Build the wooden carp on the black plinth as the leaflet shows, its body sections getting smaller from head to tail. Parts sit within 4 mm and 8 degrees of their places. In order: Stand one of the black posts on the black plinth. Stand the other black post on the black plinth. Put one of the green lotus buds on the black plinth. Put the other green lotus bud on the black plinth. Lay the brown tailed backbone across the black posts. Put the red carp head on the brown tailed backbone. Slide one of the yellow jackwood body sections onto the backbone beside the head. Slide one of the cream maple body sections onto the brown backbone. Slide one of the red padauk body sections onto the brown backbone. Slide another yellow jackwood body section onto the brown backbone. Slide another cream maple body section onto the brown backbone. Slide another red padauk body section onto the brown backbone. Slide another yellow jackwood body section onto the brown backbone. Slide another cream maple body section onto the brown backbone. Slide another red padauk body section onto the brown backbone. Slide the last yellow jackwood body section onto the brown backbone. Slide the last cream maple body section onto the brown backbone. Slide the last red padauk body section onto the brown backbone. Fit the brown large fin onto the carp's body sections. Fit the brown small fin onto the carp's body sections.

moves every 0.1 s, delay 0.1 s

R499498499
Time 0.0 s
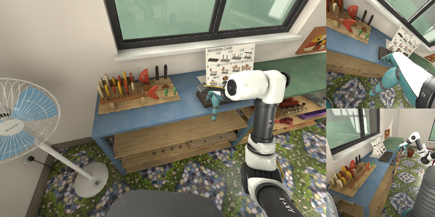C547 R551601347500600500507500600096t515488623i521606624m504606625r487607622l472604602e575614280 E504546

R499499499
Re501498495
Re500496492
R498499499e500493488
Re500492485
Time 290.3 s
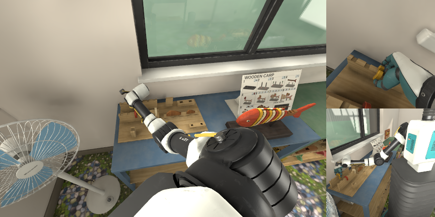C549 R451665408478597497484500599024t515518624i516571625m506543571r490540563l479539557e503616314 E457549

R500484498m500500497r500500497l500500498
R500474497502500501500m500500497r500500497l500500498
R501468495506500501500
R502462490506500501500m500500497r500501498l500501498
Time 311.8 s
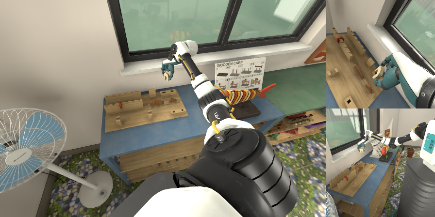C549 R505620423490599490432500573023t515519624i516571625m507545562r490542556l478542551e549593337 E457549

B490469459
B489465453
B487462449
B486460446
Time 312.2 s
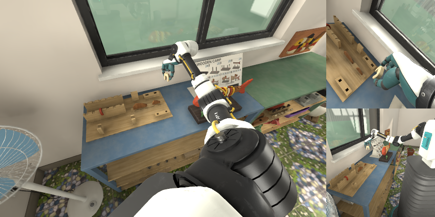C549 R505620423490599490432500573023t515519624i516571625m507545562r490542556l478542551e548592336 E457549

B486459444
B487459444
B487460446
B487462448
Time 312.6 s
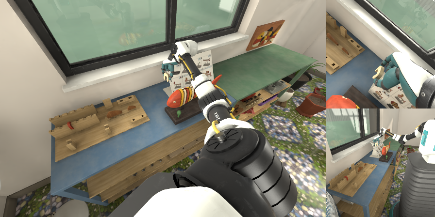C549 R505620423490599490432500573023t515519624i516571625m507545562r490542556l478542551e547593336 E457549

B488465452
B489468457
B491472464
B493477470
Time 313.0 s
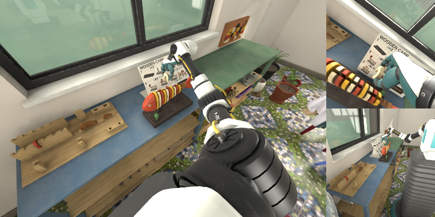C549 R504620423490599490432500573023t515519624i516571625m507545562r490542556l478542551e547593336 E457549

B495484478
B497490486
Rt502511498i501488497r500501500
hold
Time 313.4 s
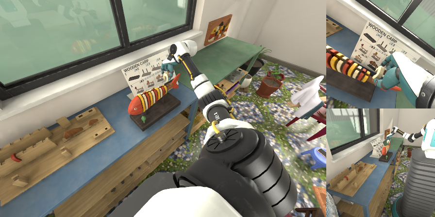C549 R504620423490599490432500573023t515519624i516571625m507545562r490542556l478542551e546593336 E457549

hold
hold
hold
hold
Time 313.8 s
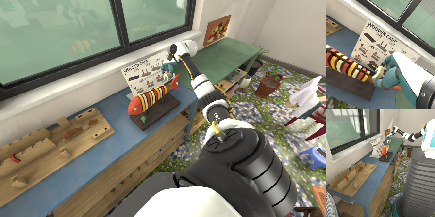C549 R505620423490599490432500573024t516519624i515570625m507545562r490543556l478542551e548593336 E457549

hold
hold
hold
hold
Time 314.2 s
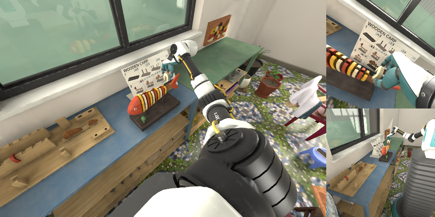C549 R505620423490599490432500573024t516519624i515570625m507545562r490543556l478542551e547593336 E457549

hold
R501500499
R503509500t500512498i501489498
R505518501500499501500
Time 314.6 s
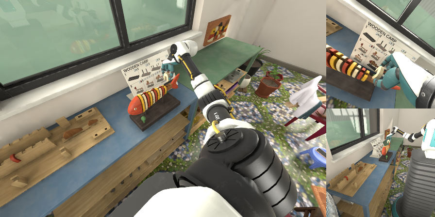C549 R505620423490599490432500573024t516519624i515570625m507545562r490543556l478542551e547593336 E457549

R502523499
R499520496
R497512495
R498504496
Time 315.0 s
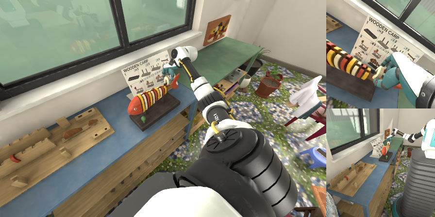C549 R505628423489599490431500573024t516519624i515571625m507545562r490543556l478542551e547595335 E457549

hold
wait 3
R500498498
hold
Rt499512498i502488498
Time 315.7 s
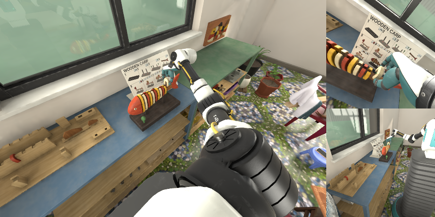C549 R505630423489599490431500573024t516519624i515571625m507545562r490543556l478542551e547595335 E457549

hold
hold
R500500498
R500502498500499500500
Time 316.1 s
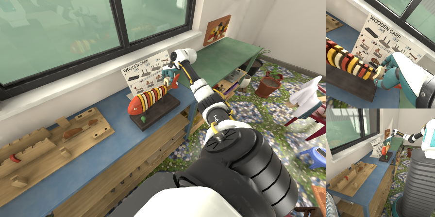C549 R505630423489599490431500573024t514519624i515571626m507545562r490543556l478542551e547595335 E457549

R500506498
R500509498502500499500
R499511497505500495500
R498511496508500492500
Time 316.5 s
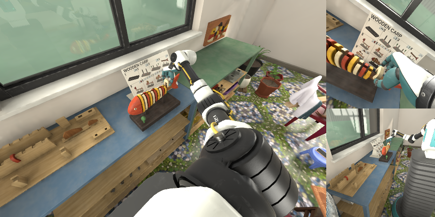C549 R505633423490599490431500572024t514519624i515571626m507545562r490543556l478542551e547596334 E457549

R497509496509500491500
R498508496508500491500
R498505497505500494500
Rt502512498i501488497
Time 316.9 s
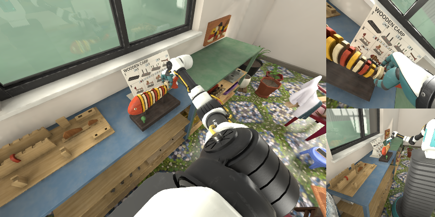C549 R505637423500600501431500572024t514519624i515571626m507545562r490543556l478542551e547601331 E457549

R500499499501500499500
hold
hold
hold
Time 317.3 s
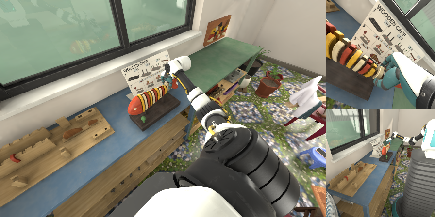C549 R505638423503600503431500572024t515519624i515570625m507545562r490543556l478542551e546602330 E457549

hold
R500501498
R499504498
R499505498
R499503498
R499501498
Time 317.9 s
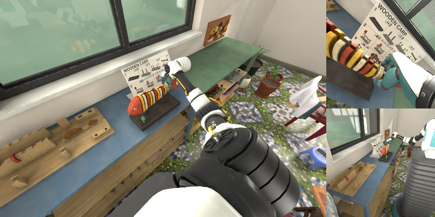C549 R504640423503600503431500572024t515519624i515570625m507545562r490543556l478542551e546603330 E457549

R499500497
R498498496
R497498496
R498499497498500503500
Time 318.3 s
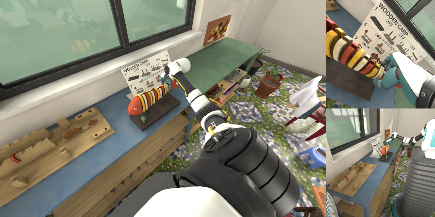C549 R504641422503600503431500572024t515519624i515570625m507545562r490543556l478542551e546603329 E457549

R499502498495500505500
R502502500492500508500
R502503500491500510500
R502501500493500508500
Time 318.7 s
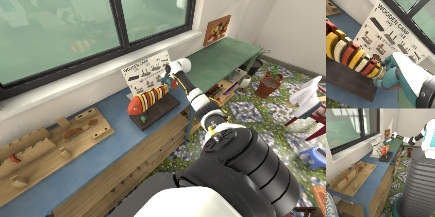C549 R504642422497600497431500572024t515519624i514570625m507545562r490543556l478542551e546602331 E457549

hold
hold
hold
Rt500506499i501494499
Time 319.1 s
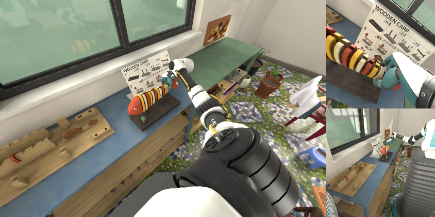C549 R504642422490599491431500572024t515519624i515570625m507545562r490543556l478542551e545600332 E457549

R500497499t501500500i500499500
Rt500498500i500502500
R500494498t500496500i500504500
R500486498t499490500i500512500m500499503r500499502l500499501
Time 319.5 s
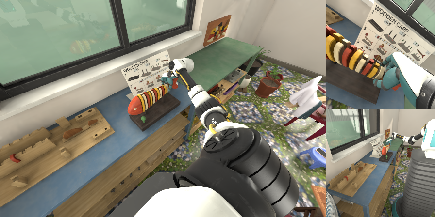C549 R504642422491599491431500572027t516517624i514572626m507545562r490543556l478542551e545600332 E457549

R500475498t500488500i501515500m500498507r500499504l501497503
R499465498t500492500m500499509l501498505
R499461498t500497500i500505500r500499506
R500464498m500500505l500500502
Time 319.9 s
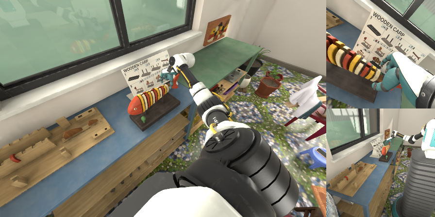C549 R504633422491599491431500572044t515506624i515587626m507543570r490542560l479539555e547598333 E457549

R500472498t500501500r500499505l500500502
R500483498r500500502
Rr500500502l500500502
R500497499
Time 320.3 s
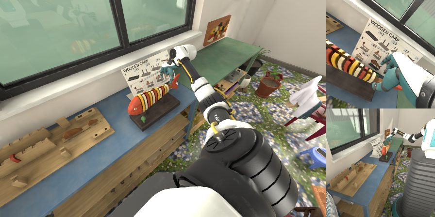C549 R504624422491599491431500572044t515507624i515588626m507543574r490540565l478539557e548595335 E457549

Rl501500502
hold
B501502503
B504509512
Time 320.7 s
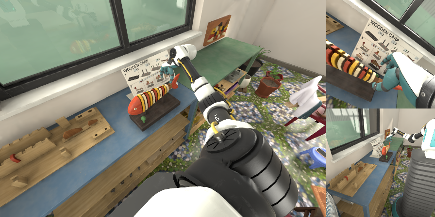C549 R504624422491599491431500572044t515507624i515588626m507543574r490540566l479539559e548594335 E457549

B509519526
B513529540
B517538553
B519546562
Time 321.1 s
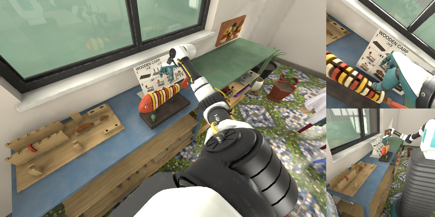C549 R502624421490599491431500572044t515507624i515587626m507543574r490540566l479539559e550595334 E457549

B522552570
B523555575
B523557578
B522556577
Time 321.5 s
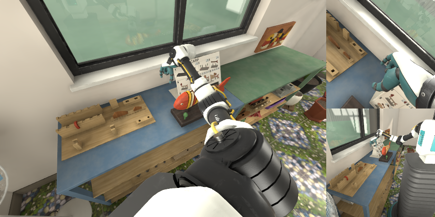C549 R503624421491599491431500572044t515507624i515587626m507543574r490541566l479539559e554595334 E457549

B522554574
B521550569
B518543560
B515535548
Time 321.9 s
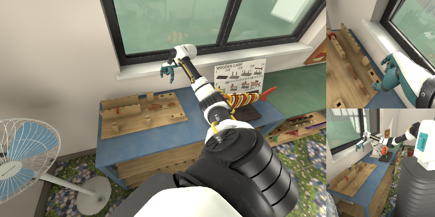C549 R505624422491599491431500572044t515507624i515587626m507543574r490541566l479539559e554594334 E457549

B512526536
B507515521
B502506509
hold
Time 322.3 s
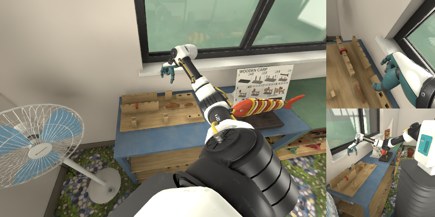C549 R506624422491599491431500572044t515507624i515587626m507543574r490541566l479539559e552594335 E457549

hold
hold
hold
hold
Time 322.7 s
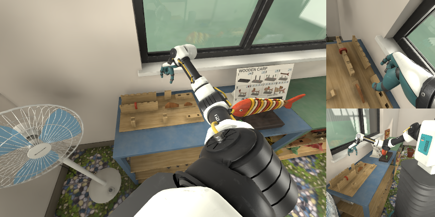C549 R504624422490599491431500572044t515507624i515587626m507543574r490541566l479539559e547594335 E457549

hold
hold
hold
hold
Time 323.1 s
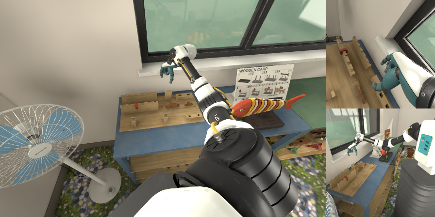C549 R504624422491599491431500572044t515507624i515587626m507543574r490541566l479539559e548595335 E457549

hold
R488498496500504499500t500501500i500499500
R474498493501508499500t500503500i500498500
R459498489501512498500t500508500i501493500m500500498r500500498l500500498
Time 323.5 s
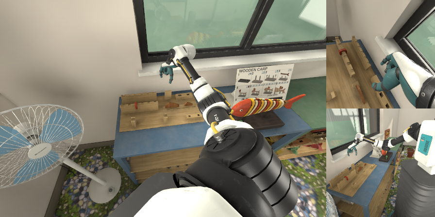C549 R502624422491599491433500574043t515507624i515587626m507543574r490541566l479539559e547595335 E457549

R451498486501515498500t500502500i500499500m500501500r500499500l500500501
R446498483501517497500t500498500l500500501
R444498480502519497500i500503500r500500501
R446498477502519497500t500497500
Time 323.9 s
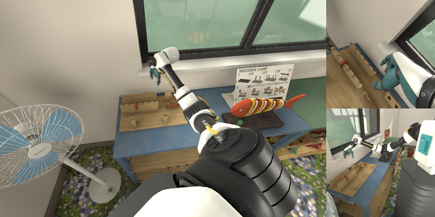C549 R484624417492600494449501586040t515509624i515585626m507544574r490540566l479539560e534603332 E457549

R448500474502519497500
R453509473501517497500
R458521474501515497500
R468536480501512498500
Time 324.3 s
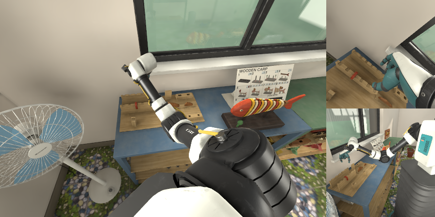C549 R465627408494600497471501596042t515508624i515586626m507544574r490540566l479539560e512611323 E457549

R476546486501509498500
R483551491501506499500
R486548493501505499500
R490539494
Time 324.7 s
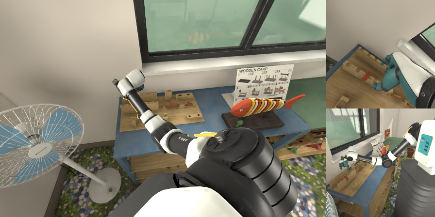C549 R456644404496600499482500598042t515508624i515586626m507544574r490540566l479539560e502615314 E457549

R493527495501502500500
R496513497501501500500
R498505498500501500500
hold
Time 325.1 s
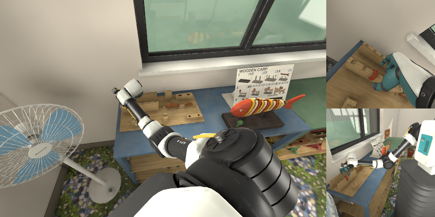C549 R453654402497600500485500599042t515508624i515586626m507544574r490540566l479539560e500617310 E457549

R500498499
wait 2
R500505499t500505500i500496500
R501512499
R501518499i500496500
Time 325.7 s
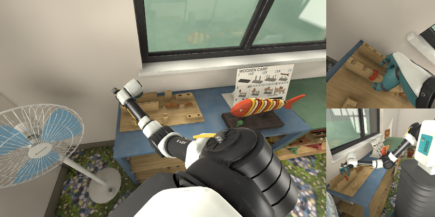C549 R453655403497600499485500599041t515508624i515585626m507544574r490540566l479539560e500617310 E457549

R501518499501500501500t500504500i500496500
R500517499i500496500
R500514498t500503500i500495500
R500508498t500504500i500495500
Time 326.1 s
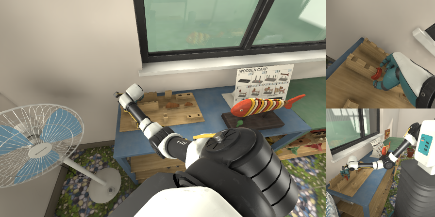C549 R454662403496600500485500599033t515514624i515579626m507544574r490540566l479539560e500618309 E457549

Rt500504500i500494500
Rt500504500i500494500
Rt500504500i500494500
Rt500504500i500494500
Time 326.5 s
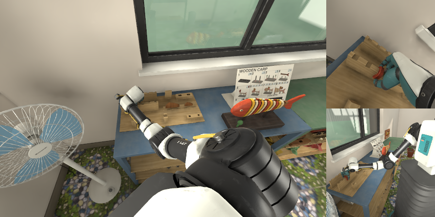C549 R454665403496600500485499599025t515518624i515573626m507544574r490540566l479539560e500618309 E457549

Rt500502499i500496499
Rt501507499i501493498m500499499r500500498l500500499
Rt501511498i502489497m500500497r500500497l501500497
Rt501512498r500500497
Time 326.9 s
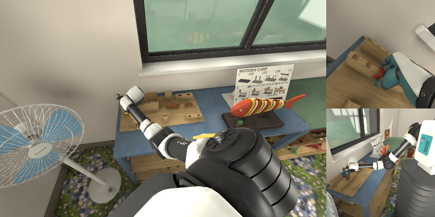C549 R454665403496600500485499599023t515519624i515570625m507544573r490540565l479539559e500618309 E457549

Rt501512498i501488498m500500497r500500497l501501497
Rm500500497r500500497
Ri501488497m500500497r500500497l500500498
Rm500500497r500500497l500500498
